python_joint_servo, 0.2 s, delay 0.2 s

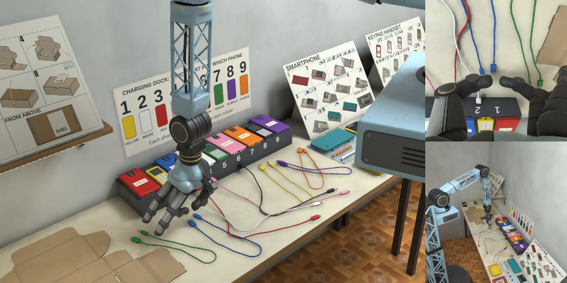R joints -5 67 1 106 11 0 -78, 667 58 59, 12 2 -99, 30 95 6, 12, tips 0 -19 158, 30 125 157, 0 16 160, -30 124 157. Torso joints 793. Base. Camera 16 808 822, 52 -71 -48, -83 -55 -8
arm.servo_j([-0.081, 1.175, 0.011, 1.844, 0.185, 0.003, -1.367])
arm.gripper.move(0.012)
arm.move_thumb(0.000, -0.019, 0.158)
arm.move_index(0.030, 0.125, 0.157)
arm.move_middle(0.000, 0.016, 0.160)
arm.move_ring(-0.030, 0.124, 0.157)
torso.move(0.793)
base.move(0.000, 0.000, 0.000)

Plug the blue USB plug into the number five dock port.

arm.servo_j([-0.080, 1.183, 0.014, 1.846, 0.186, -0.008, -1.365])
arm.move_thumb(0.000, -0.020, 0.158)
arm.move_index(0.030, 0.124, 0.157)
